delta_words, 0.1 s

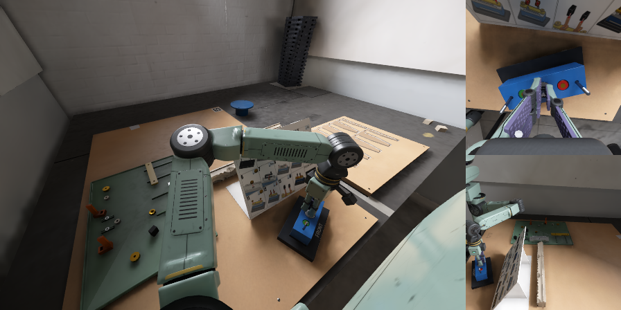R 264 478 314, -1 100 0, 79 1 61, 7. Base. Camera 577, 0 62 79, 100 0 0

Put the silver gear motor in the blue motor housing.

R open 15
